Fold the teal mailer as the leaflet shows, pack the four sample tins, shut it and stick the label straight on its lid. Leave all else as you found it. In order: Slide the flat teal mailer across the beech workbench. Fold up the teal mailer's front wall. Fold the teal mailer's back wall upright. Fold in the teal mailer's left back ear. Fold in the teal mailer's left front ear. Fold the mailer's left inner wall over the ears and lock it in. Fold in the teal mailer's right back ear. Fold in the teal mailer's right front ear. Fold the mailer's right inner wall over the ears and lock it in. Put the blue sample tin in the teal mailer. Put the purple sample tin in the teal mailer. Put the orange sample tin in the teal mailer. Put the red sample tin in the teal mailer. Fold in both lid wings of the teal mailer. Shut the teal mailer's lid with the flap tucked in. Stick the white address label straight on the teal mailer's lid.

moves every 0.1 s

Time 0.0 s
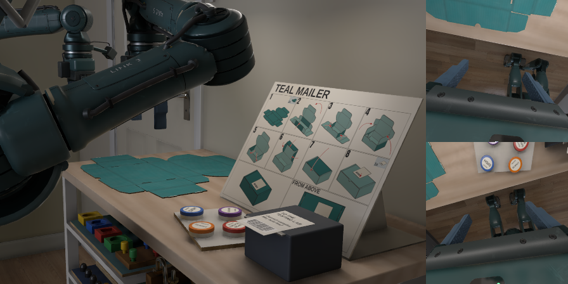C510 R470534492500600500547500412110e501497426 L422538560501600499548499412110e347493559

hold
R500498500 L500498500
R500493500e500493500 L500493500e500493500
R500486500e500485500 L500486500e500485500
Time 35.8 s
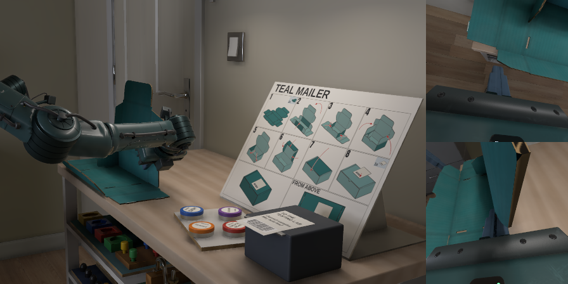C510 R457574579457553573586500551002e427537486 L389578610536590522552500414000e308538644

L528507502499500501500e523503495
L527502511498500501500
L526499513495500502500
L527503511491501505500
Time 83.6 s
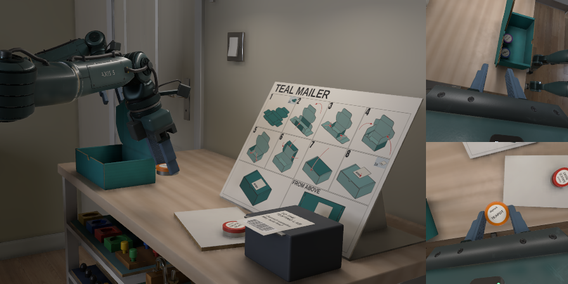C510 R475561517529594518553499415046e426513440 L428540636533577445415499447036e343521641

R477500545501500501500
R477500545
R477501545
R477500545
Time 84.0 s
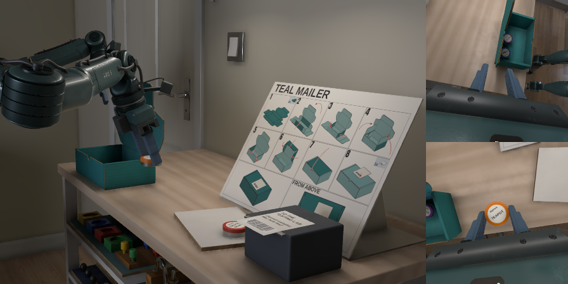C510 R465561537529594518553500415046e432517454 L428540636533577445415499447036e343521641

R476500545
R476500545
R476500545e507504543
R476500544
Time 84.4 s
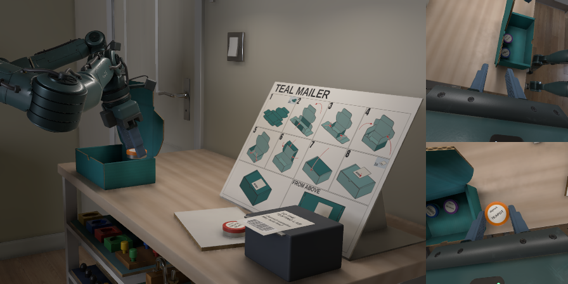C510 R454561557529594518553500415046e435521472 L428540636533577445415499447036e343521641

R475500543
R473500543
R472500542
R472500542
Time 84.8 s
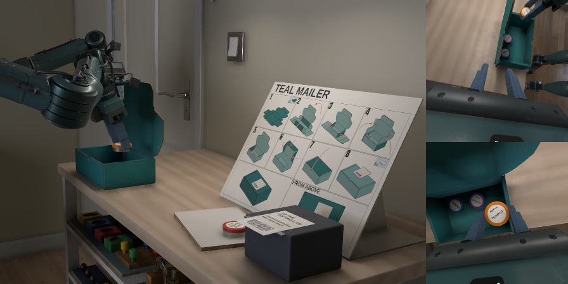C510 R442561575529594518553500415046e434523492 L428540636533577445415499447036e343521641

R472502541
R474511538e488502539
R479522532500500501500
R488536519
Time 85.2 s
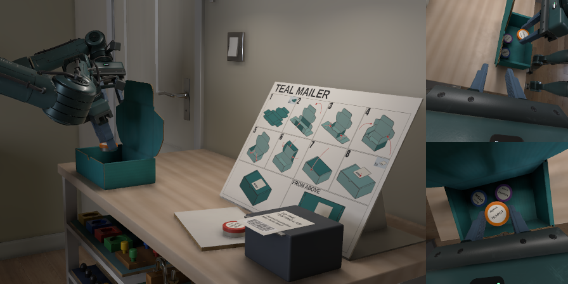C510 R431566592529594518553500415046e429524508 L428540636533577445415499447036e343521641

R496544506
R500533500
R500518499
R500511499
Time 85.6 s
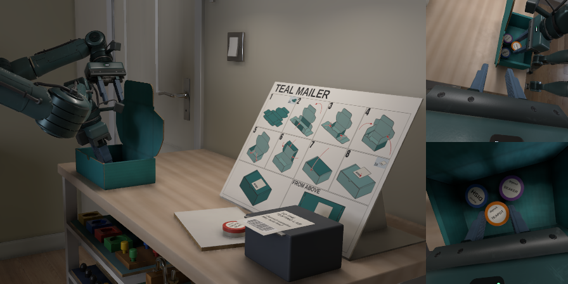C510 R430580593529594518553500415046e426531509 L428540636533577445415499447036e343521641

R500510500
R501506500
R500502500
hold
hold
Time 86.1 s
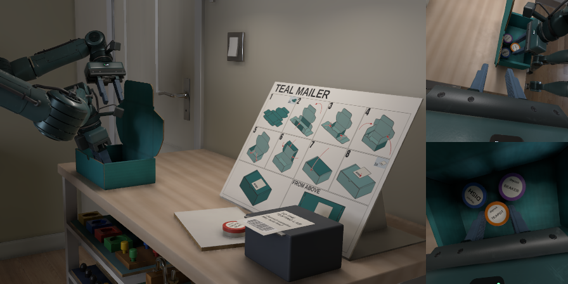C510 R430582593529594518553500415046e425532509 L428540636533577445415499447036e343521641

R500501500500500500512
hold
hold
hold
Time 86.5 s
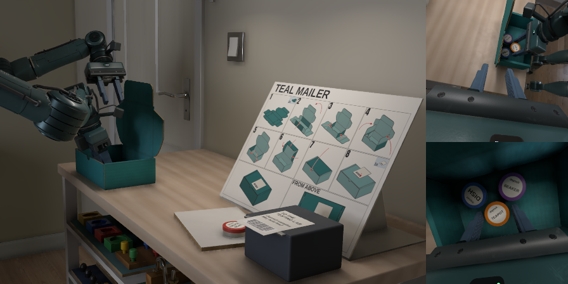C510 R430583593529594518553500415058e425532509 L428540636533577445415499447036e343521641

R500488499
R500466499e508485502
R504455494e513478497
R511459483
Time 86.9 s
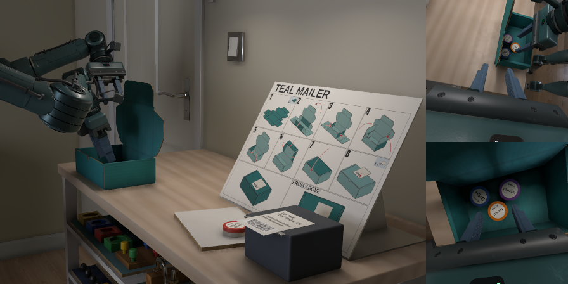C510 R431571592529594518553500415058e428527508 L428540636533577445415499447036e343521641

R519473472500500500504
R526488462
R529498457499500500506
R530500456
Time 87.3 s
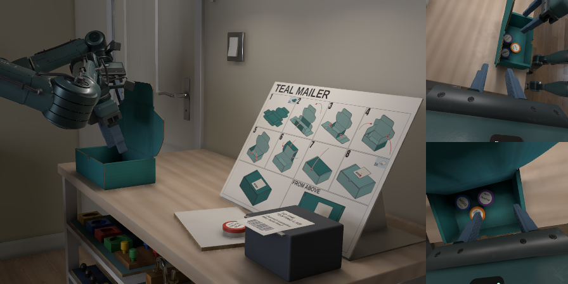C510 R441564577529594518553500415064e434524493 L428540636533577445415499447036e343521641

R529500457500500500500
R529501456e503493454
R530502456
R531503457
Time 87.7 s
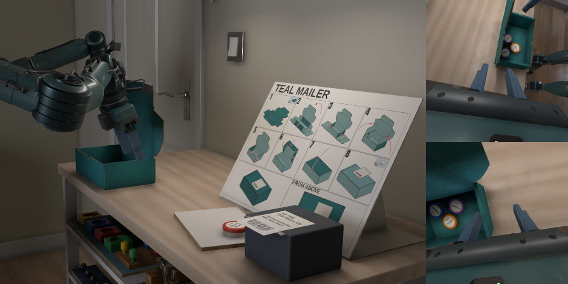C510 R454564558529594518553500415064e435521473 L428540636533577445415499447036e343521641

R531504458
R532504458
R532505458
R532504458500500499500
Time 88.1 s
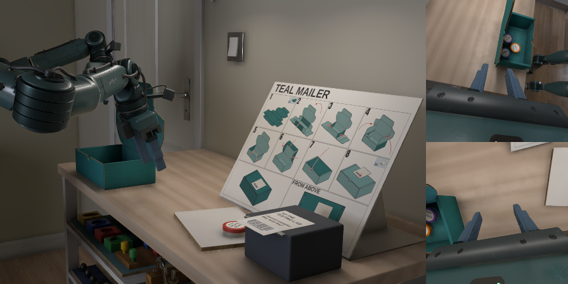C510 R468566540528594518553500415064e432519457 L428540636533577445415499447036e343521641

R531504458
R531504458e492489475
R531505458
R532504457
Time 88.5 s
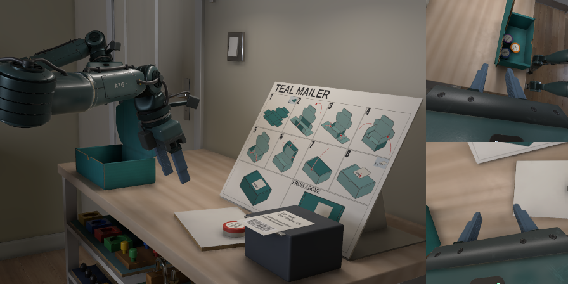C510 R482568521529594518554500416064e429515446 L428540636533577445415499447036e343521641

R532504457
R531504458
R531504458
R531504457
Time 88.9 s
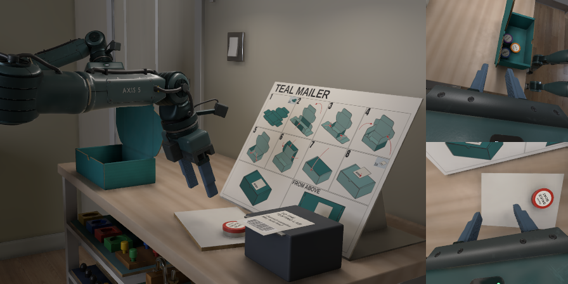C510 R497570503528594519554500416064e426513441 L428540636533577445415499447036e343521641

R531504458
R532504458
R524504468
R511502485
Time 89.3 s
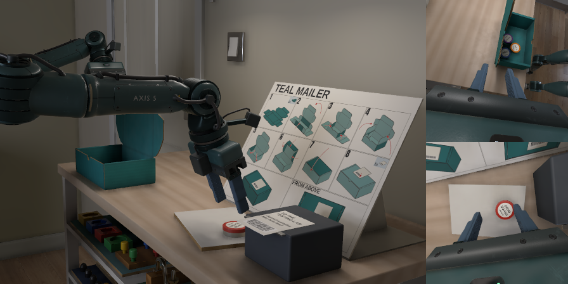C510 R509571486528594519554501416064e427514442 L428540636533577445415499447036e343521641

hold
hold
hold
R501509497
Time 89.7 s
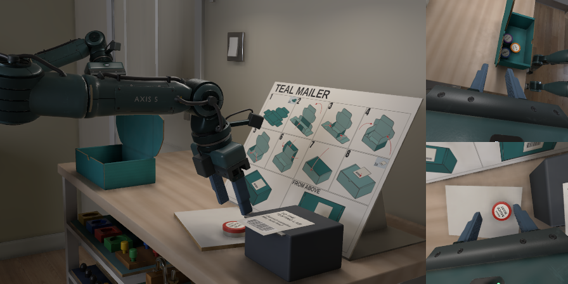C510 R510571485528594519554500416064e427514442 L428540636533577445415499447036e343521641

R501519494500500499497
R501524496
R500522498e501505503
R500514500
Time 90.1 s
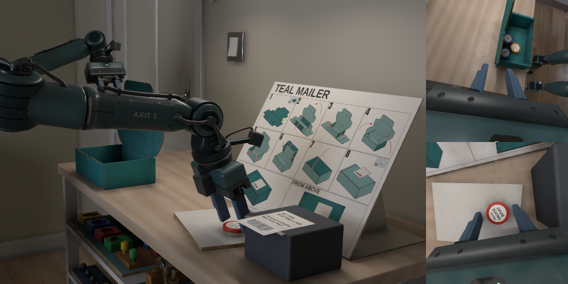C510 R510581483529594519554500416061e427516443 L428540636533577445415499447036e343521641

hold
hold
R500500500500500500482
hold
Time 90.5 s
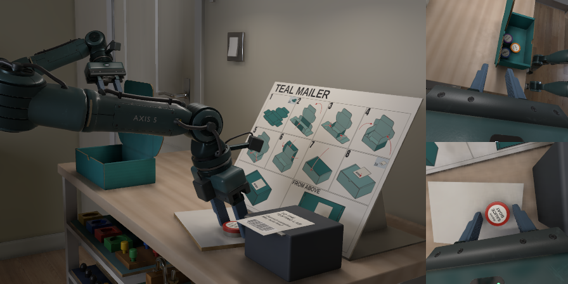C510 R510582483529594519554500416057e427516443 L428540636533577445415499447036e343521641

hold
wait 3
R500500500500500500497
hold
R500498500
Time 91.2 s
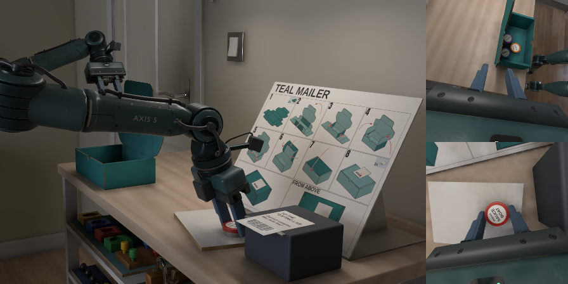C510 R510582483529594519554500416046e427517443 L428540636533577445415499447036e343521641

R500490500
R500480500
R499476500
R499478499
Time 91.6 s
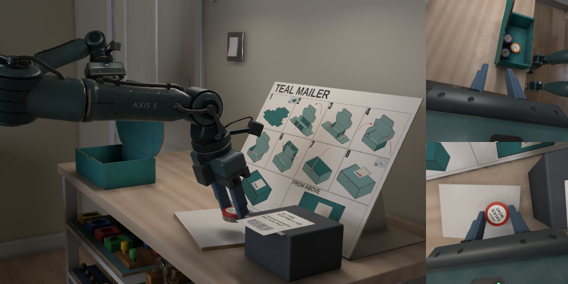C510 R510573483529594519554500416046e427514441 L428540636533577445415499447036e343521641

R500486500
hold
hold
hold
R490488515
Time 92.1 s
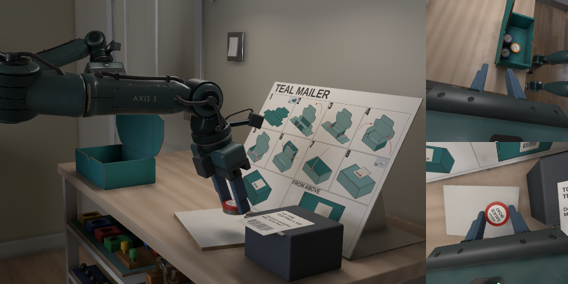C510 R510571483529594519554500416046e427513441 L428540636533577445415499447036e343521641

R480477531
R474476537
R472482539500500501500
R471491540e503499504
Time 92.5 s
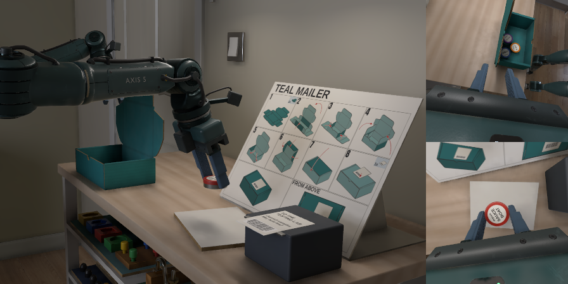C510 R500562498529594518553500415046e426511439 L428540636533577445415499447036e343521641

R471497541e505499507
R470499542
R469500542
R469501541
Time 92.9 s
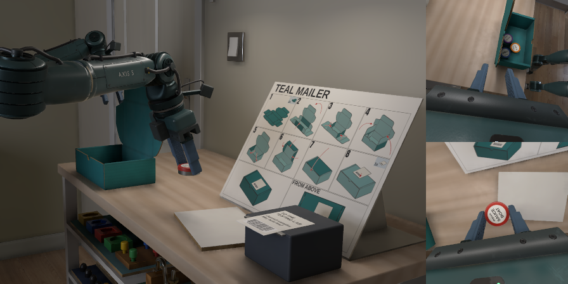C510 R486561516529594518553500415046e428512444 L428540636533577445415499447036e343521641

R470501541
R470500541500500501500
R470500541
R470500541
